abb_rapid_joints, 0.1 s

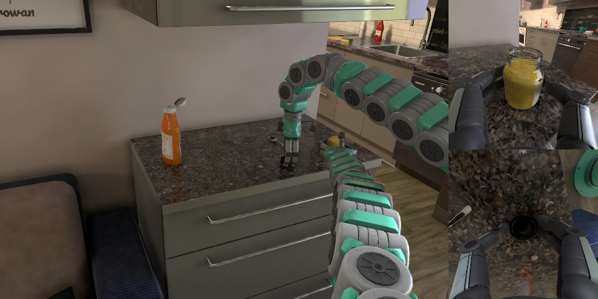R joints 66 20 -24 3 22 33 -148, 681 -531 20, -1 0 -100, -66 75 1, 41, tips 0 -29 145, 12 28 146, -12 29 146. L joints -42 28 -12 6 31 -4 63, 588 -695 41, 50 -85 -14, -86 -51 0, 50, tips 0 34 145, 12 -33 146, -12 -34 147. Camera 143 466 589, 57 -69 -44, -76 -64 2
T_ROB_R: MoveAbsJ [65.7,20.2,-24.4,2.6,21.8,33.1,-148.1], vmax, fine, tool0;
T_ROB_R: g_MoveTo 40.6;
T_ROB_R: Set_thumb [0.0,-29.4,144.9];
T_ROB_R: Set_index [11.5,28.1,146.3];
T_ROB_R: Set_middle [-11.5,28.6,146.5];
T_ROB_L: MoveAbsJ [-42.3,28.1,-12.1,6.1,30.8,-4.3,62.9], vmax, fine, tool0;
T_ROB_L: g_MoveTo 50.4;
T_ROB_L: Set_thumb [0.0,33.8,144.8];
T_ROB_L: Set_index [11.5,-33.2,146.4];
T_ROB_L: Set_middle [-11.5,-34.1,146.5];

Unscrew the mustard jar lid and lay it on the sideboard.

T_ROB_R: MoveAbsJ [65.5,20.1,-24.4,3.0,22.0,32.7,-148.4], vmax, fine, tool0;
T_ROB_R: g_MoveTo 26.0;
T_ROB_R: Set_thumb [0.0,1.7,132.9];
T_ROB_R: Set_index [11.5,2.2,137.4];
T_ROB_R: Set_middle [-11.5,2.7,138.4];
T_ROB_L: g_MoveTo 35.6;
T_ROB_L: Set_thumb [0.0,2.8,134.8];
T_ROB_L: Set_index [11.5,-7.3,138.6];
T_ROB_L: Set_middle [-11.5,-7.0,139.5];
